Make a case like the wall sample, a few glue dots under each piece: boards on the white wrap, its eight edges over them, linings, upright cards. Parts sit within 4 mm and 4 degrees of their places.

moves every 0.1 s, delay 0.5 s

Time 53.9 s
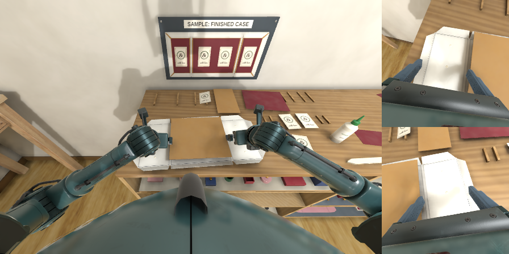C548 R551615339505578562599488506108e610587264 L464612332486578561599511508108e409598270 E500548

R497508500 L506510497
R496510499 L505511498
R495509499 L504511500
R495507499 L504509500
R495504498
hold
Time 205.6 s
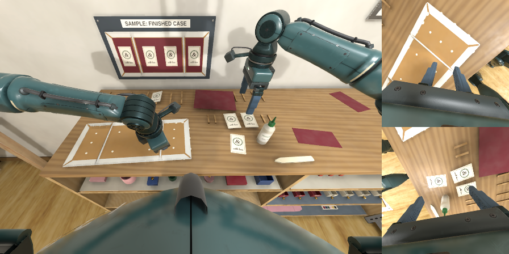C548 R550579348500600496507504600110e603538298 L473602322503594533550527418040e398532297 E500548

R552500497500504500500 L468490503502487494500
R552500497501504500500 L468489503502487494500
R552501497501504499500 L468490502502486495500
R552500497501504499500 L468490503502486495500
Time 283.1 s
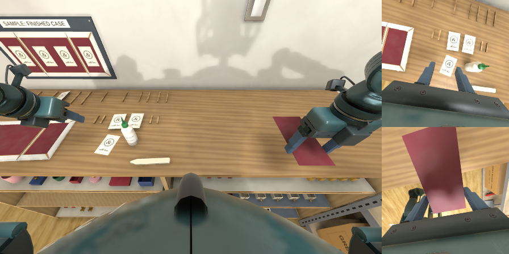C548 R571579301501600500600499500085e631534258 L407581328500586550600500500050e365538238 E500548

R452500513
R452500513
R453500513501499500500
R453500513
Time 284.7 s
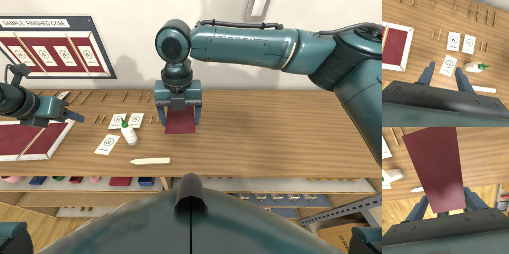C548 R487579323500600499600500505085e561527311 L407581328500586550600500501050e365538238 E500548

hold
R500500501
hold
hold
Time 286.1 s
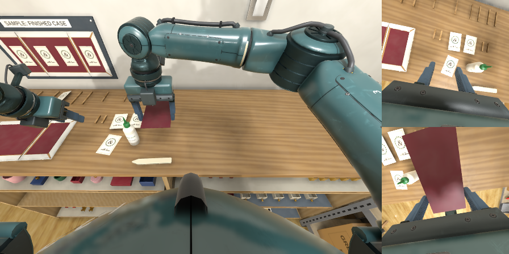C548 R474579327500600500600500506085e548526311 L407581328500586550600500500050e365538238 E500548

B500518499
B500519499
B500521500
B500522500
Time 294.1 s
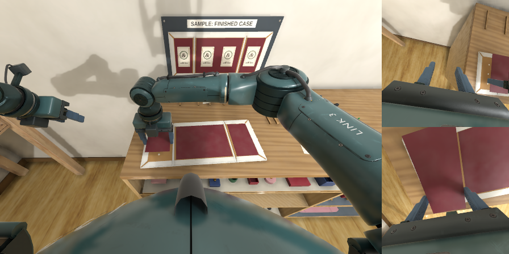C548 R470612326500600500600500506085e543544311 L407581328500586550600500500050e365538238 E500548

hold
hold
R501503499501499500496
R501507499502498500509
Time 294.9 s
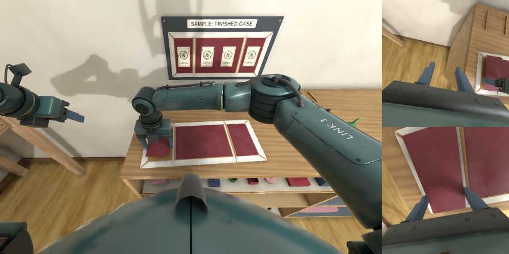C548 R469616325500600500600500507085e542546310 L407581328500586550600500500050e365538238 E500548

R500505500
hold
hold
R500500500
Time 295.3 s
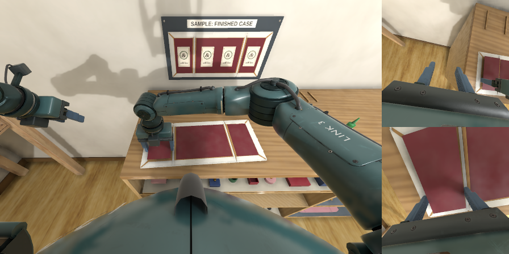C548 R470620325500600502600500509086e542548310 L407581328500586550600500500050e365538238 E500548

R500499500500500500510
R500498500500500500509
hold
hold
hold
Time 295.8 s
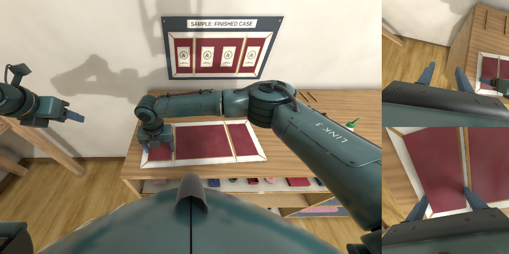C548 R470621325500600502600500509086e542549310 L407581328500586550600500500050e365538238 E500548

hold
R500499500
R500493500e500493501
R500485500e501488502
R500474500
R500465499
R500469500
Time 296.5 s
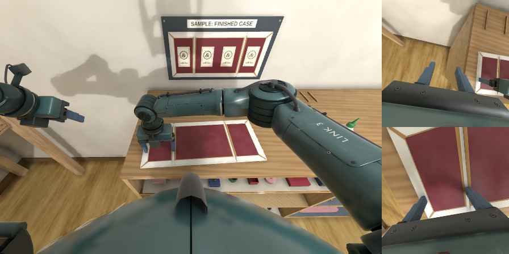C548 R470621325500600502600500509095e542549310 L407581328500586550600500500050e365538238 E500548

R500480499
R500490500
hold
hold
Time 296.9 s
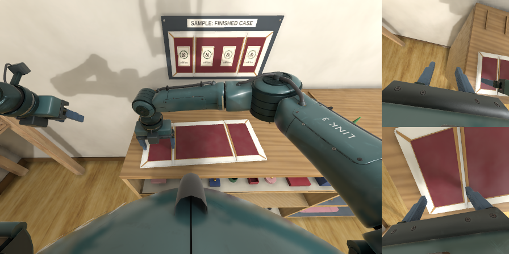C548 R470614325500600502600500509095e543544311 L407580328500586550600500500050e365538238 E500548

hold
R507501501502504501515
R516502502504511502500
R529502505507520504500
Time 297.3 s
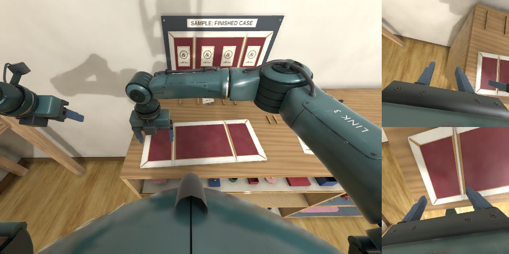C548 R470604325500600502600500509095e544539311 L407580328500586550600500500050e365538238 E500548

R539503507509527505500e543493503
R546504508510531505500e547493500
R549504508511534505500e546496497
R550504507512535506500e543499494
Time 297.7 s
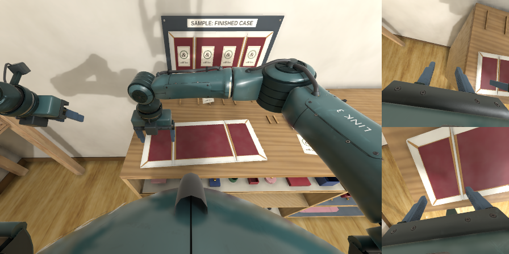C548 R472604325499600504600501504099e545539311 L407580328500586550600500500050e365538238 E500548

R551503507512534506500e544499491
R553501507512533508500e546502488
R553500507512532511500e548505483
R554500506513532513500e550510478 Le500500500
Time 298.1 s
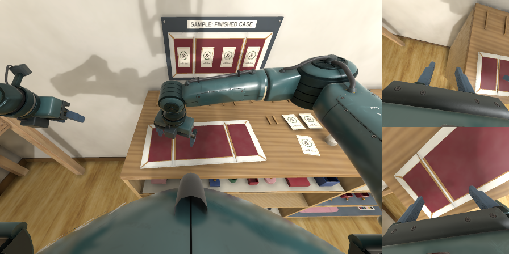C548 R489607328496598519593510464110e562538312 L407581328500586550600500500050e365538238 E500548

R553501505513531513500e550523472
R548499504511527512500e543529469
R543500504510523510500e537537466
R539499504510521509500e531545462
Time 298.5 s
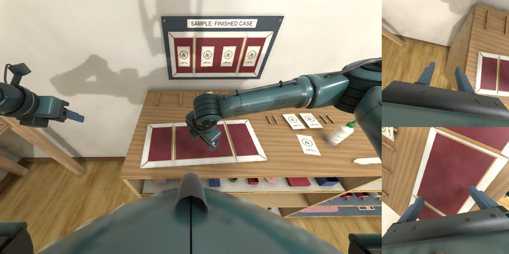C548 R512607331500592539562530428110e582537308 L407581328500586550600500500050e365538238 E500548

R539499503510521510500e526551455
R538499502510520510500e520549452
R537499502509518509500e514544451
R535499501510516510500e511537449
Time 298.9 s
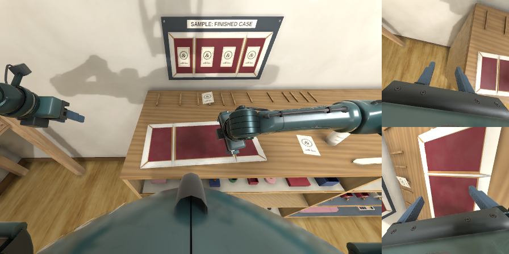C548 R535607334503583556516554418110e607550293 L407581328500586550600500500050e365538238 E500548

R535500500510515511500e508532447
R535499500511514511500e503530446
R535498500511514511500e497529446
R536499499511515512500e490529446
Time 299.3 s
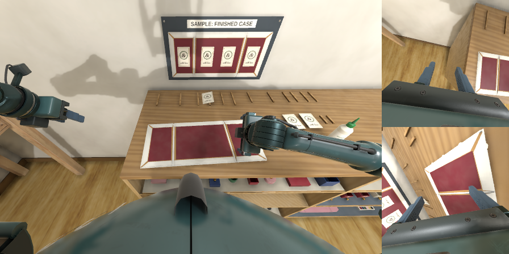C548 R552606335510576565483565426110e617570273 L407581328500586550600500500050e365538238 E500548

R539498499511516513500e484528447
R546498499513519515500e474531445
R553497498516521517500e462533445
R557497495517521519500e456529449
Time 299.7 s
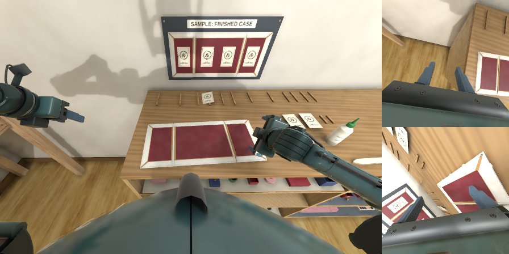C548 R567606335513567573457570444110e618583249 L407581328500586550600500500050e365538238 E500548

R557497494518519519500e455524460
R556496493519517520500e452522472
R556495491520515520500e451521484
R557494490520515520500e455519496
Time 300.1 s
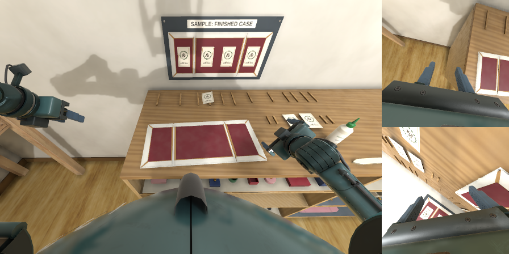C548 R587604334520555581429565473110e608596226 L407581328500586550600500500050e365538238 E500548

R556495490520515520500e462517507
R554495490520514519500e468515517
R550495490518513518500e473513524
R537496493513510513500e481510524
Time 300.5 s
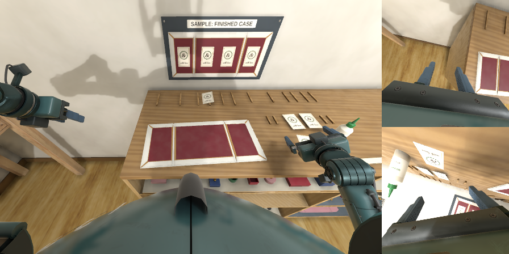C548 R608603332527542587412547505110e594603214 L407581328500586550600500500050e365538238 E500548

R523497496509506508500e487507519
R511499498504503504500e492504511
Re497501504
hold
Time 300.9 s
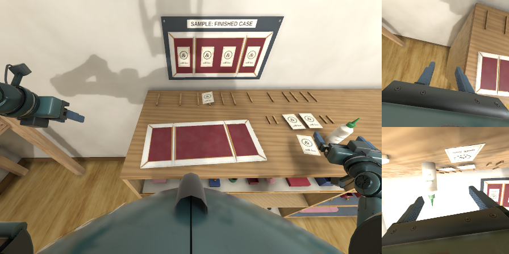C548 R632601327536525590407514533110e578610216 L407581328500586550600500500050e365538238 E500548

hold
hold
hold
R503504506500500500465e497502510
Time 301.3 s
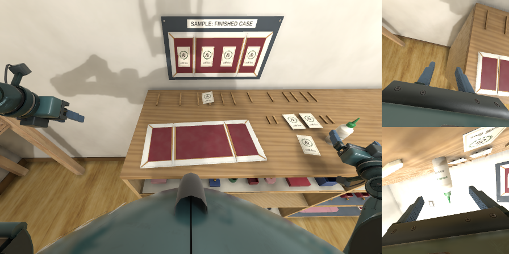C548 R641600325541519589409499541110e572613223 L407581328500586550600500500050e365538238 E500548

R506510512e495503519
R509517520
R511520526
R512517527
R511512524
R509508519
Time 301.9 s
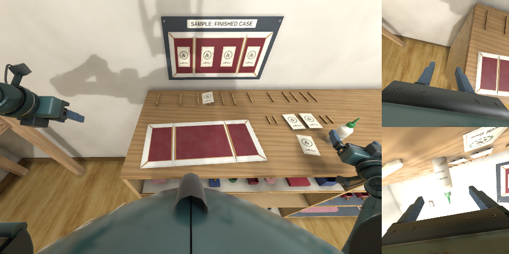C548 R641602327541519589409500541105e571614228 L407581328500586550600500500050e365538238 E500548

R507505515
R504503509
hold
hold
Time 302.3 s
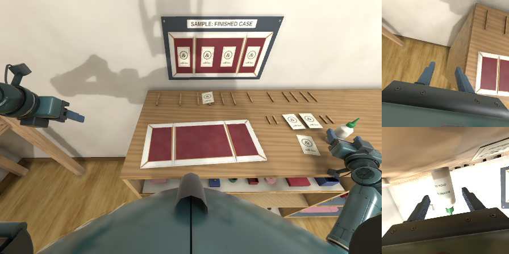C548 R645609337541519589409500541075e574614234 L407581328500586550600500500050e365538238 E500548

R499499499500500500460
R500500499500500500460
R500500500500500500460
R500500500500500500460
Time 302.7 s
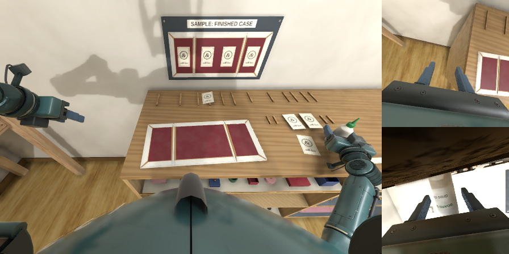C548 R648611343540519589409500541075e577613240 L407581328500586550600500500050e365538238 E500548

R500500500500500500460
R500500500500500500460
R500500500500500500490
R500500500500500500490
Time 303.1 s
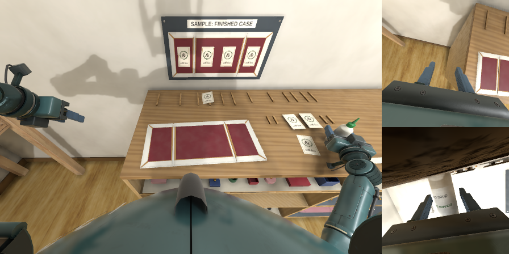C548 R648611343540519589409500541062e577613240 L407581328500586550600500500050e365538238 E500548

R500500500500500500490
hold
hold
hold
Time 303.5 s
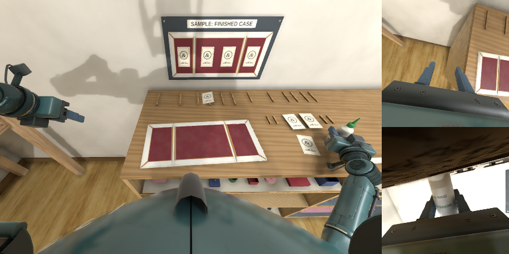C548 R648611343540519589409500541040e577613240 L407581328500586550600500500050e365538238 E500548

hold
R500493500
R500484500
R499468500
R496458501500499499500e502498511
R487461504498495493500
R478471508495491485500
R470483511491487478500
R465492513489483473500
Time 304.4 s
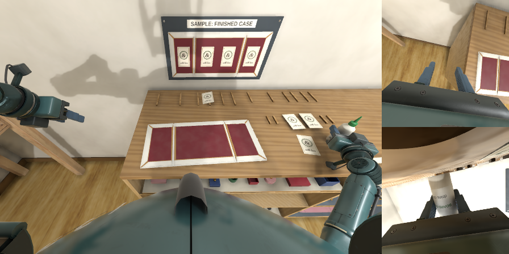C548 R648608343540519589409500541040e576613241 L407581328500586550600500500050e365538238 E500548

R462497513489481472500e531490478
R461500513489481472500e531487481
R459501512490482471500e530486486
R460501511492482471500e529484490
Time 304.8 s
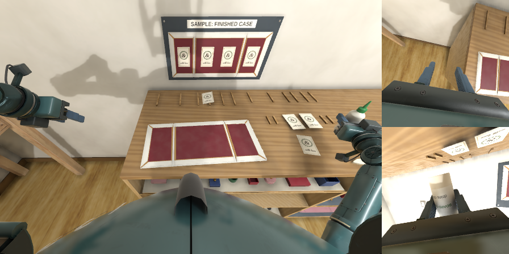C548 R642592346535519592407516532040e581611241 L407581328500586550600500500050e365538238 E500548

R461501510494481471500
R460500509496480471500
R460500508498480471500
R461501507498480471500
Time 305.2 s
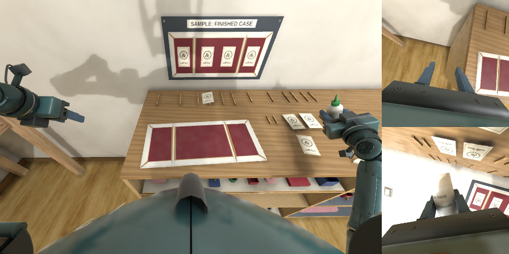C548 R625591351517523596418557501040e594607234 L407581328500586550600500500050e365538238 E500548

R462501506498480471500
R462500505498479471500
R462500503501479471500e528468513
R463500503504479472500e524469514
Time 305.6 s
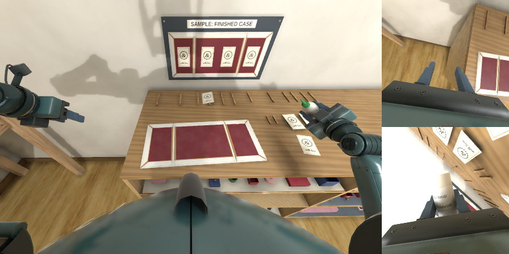C548 R608591355500527596454585476040e606598232 L407581328500586550600500500050e365538238 E500548

R463500502505479473500
R463500501506478473500
R465501500506478473500
R466502499507478473500
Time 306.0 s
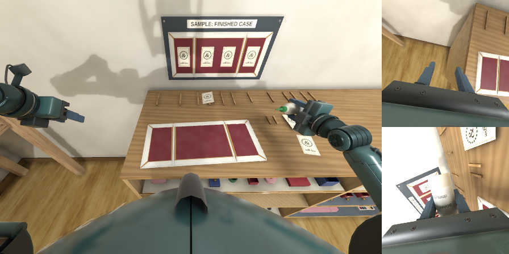C548 R593592358485532594497594467040e615590235 L407581328500586550600500500050e365538238 E500548

R466504499508478473500
R466506498509478474500
R467508498511478475500
R468510497512477476500
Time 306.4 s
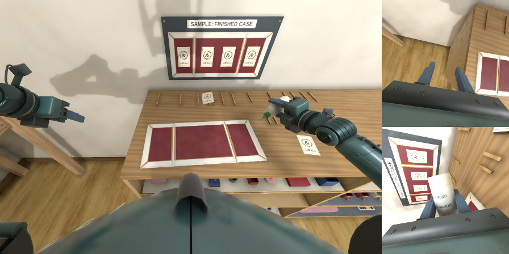C548 R577592359469535588545587481040e624578242 L407581328500586550600500500050e365538238 E500548

R468512496513476477500
R469513496514476477500
R470513496513477478500
R473513495512480479500
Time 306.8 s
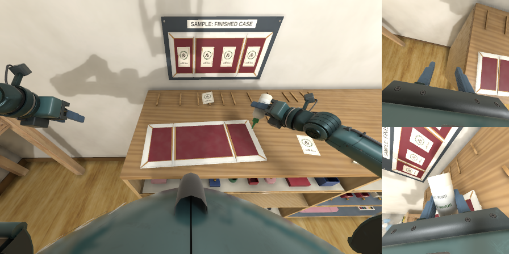C548 R562594358456540580577562511040e626570251 L407581328500586550600500500050e365538238 E500548

R480510496509485484500
R488506498506490490500
R494502499503495495500
hold
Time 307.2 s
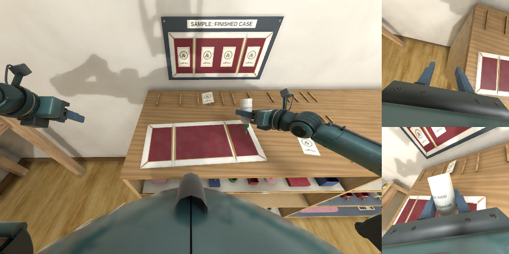C548 R548599356443543570582528550040e625567259 L407581328500586550600500500050e365538238 E500548

hold
hold
hold
R501502498
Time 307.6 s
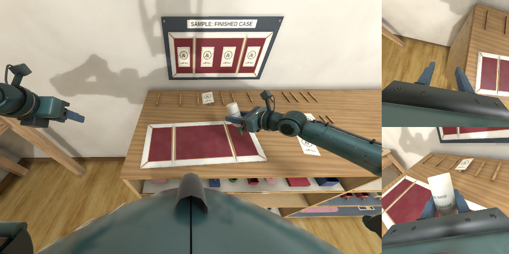C548 R539604355438548562571501570040e623567265 L407581328500586550600500500050e365538238 E500548

R502505497
R501509498
R500512499
R500509500
R500503500
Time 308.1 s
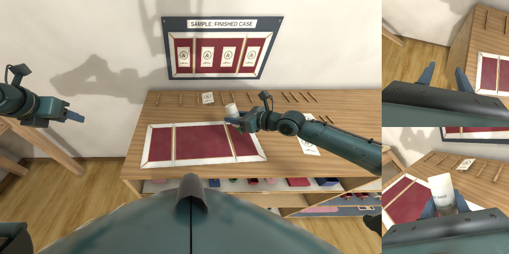C548 R539604354438549561570500571040e622567265 L407581328500586550600500500050e365538238 E500548

R500493499
R500488502
R499490515
R498497526
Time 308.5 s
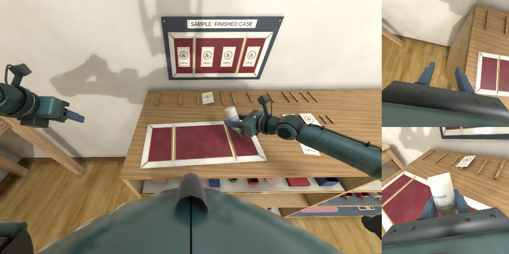C548 R539608354438549561570500571040e622568265 L407581328500586550600500500050e365538238 E500548

R498506520
R500512507
R501509500
R501502499
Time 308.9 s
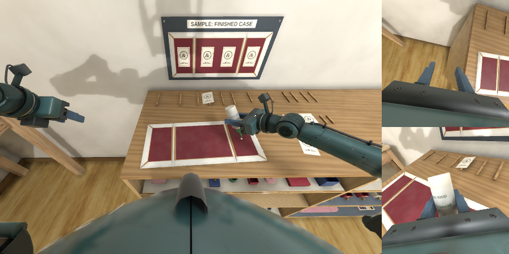C548 R539605355438549561570500571040e622568265 L407581328500586550600500500050e365538238 E500548

R500493500
R497487499
R481490498
R464497497500499500500
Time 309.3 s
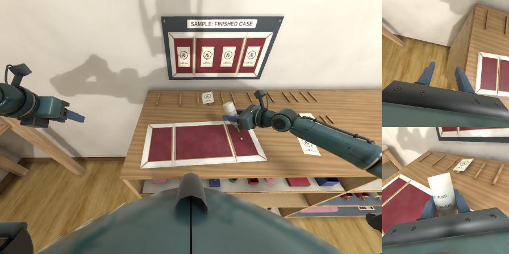C548 R538608361438549561570500571040e619569270 L407581328500586550600500500050e365538238 E500548

R455500497
R455499497
R456499497
R459501497
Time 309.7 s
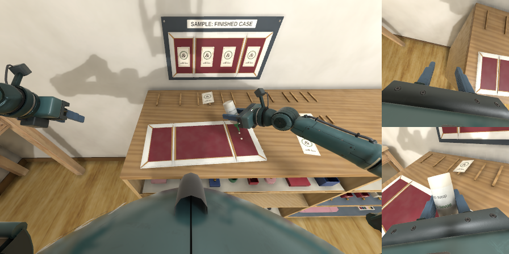C548 R537605361438549562570500571040e619569270 L407581328500586550600500500050e365538238 E500548

R475507499
R491512499
R500509499
hold
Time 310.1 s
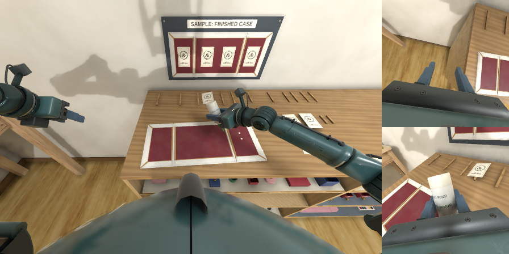C548 R518605360437549561570500572040e610577276 L407581328500586550600500500050e365538238 E500548

R500493500
R500488498
R501490486
R502498474
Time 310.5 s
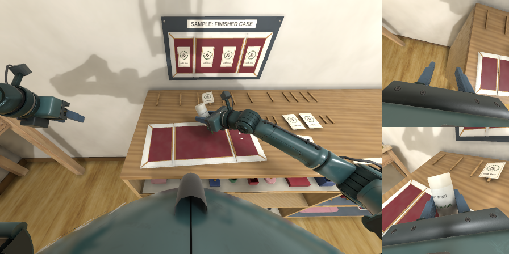C548 R509608359437548561570500572040e602584278 L407581328500586550600500500050e365538238 E500548

R501506480
R500511493
R500509500
hold
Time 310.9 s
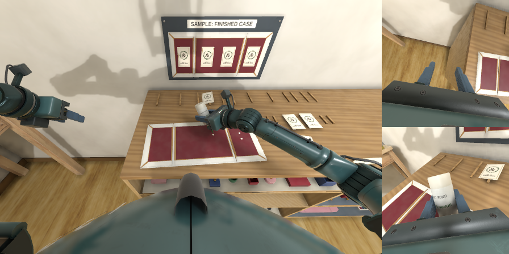C548 R509605357438549561570500572040e603584278 L407581328500586550600500500050e365538238 E500548

R500494500
R497488500
R483490499
R468496498e477510513
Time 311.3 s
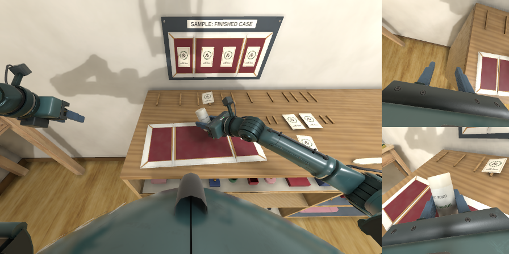C548 R510608352438548561570500571040e604586274 L407581328500586550600500500050e365538238 E500548

R461499497
R460500498
R461500497
R464501497
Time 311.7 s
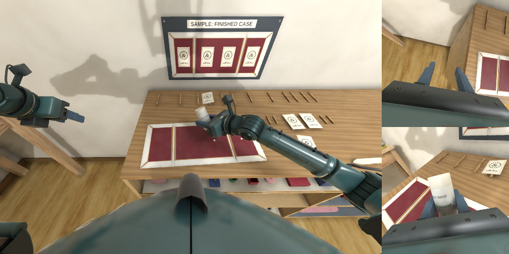C548 R509605352438548561570500571040e604585274 L407581328500586550600500500050e365538238 E500548

R477507498
R492512500
R500508500
hold
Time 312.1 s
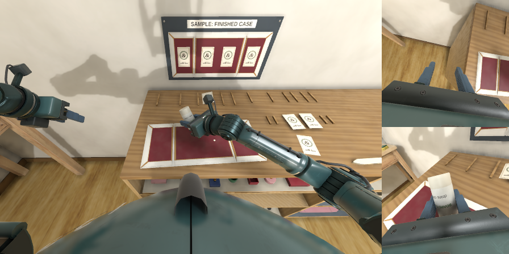C548 R492605351438548561570500571040e592590280 L407581328500586550600500500050e365538238 E500548

R501494500
R500488502
R499489515
R499497525
